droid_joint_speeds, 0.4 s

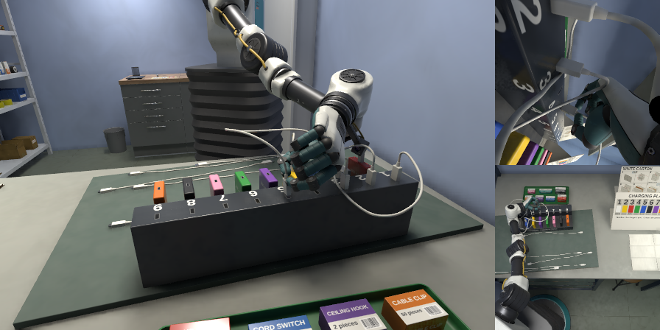R joints 45 34 23 -47 -67 26, 388 -737 153, -71 -51 -48, 59 -81 -1, 0, tips 14 35 105, 20 56 109, 6 43 70, -10 40 62, -21 39 56. Torso joints 437. Base. Camera 502 -1123 347, -37 84 -39, 92 39 -2

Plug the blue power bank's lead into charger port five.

[0.06, -0.01, -0.15, -0.07, 0.07, 0.08, 1.00, 0.000, 0.000, 0.000, 0.000, 0.000, 0.000, 0.000, 0.000, -0.006, 0.000, 0.000, -0.006, -0.001, -0.001, -0.004, 0.000, 0.000, 0.000, 0.000]
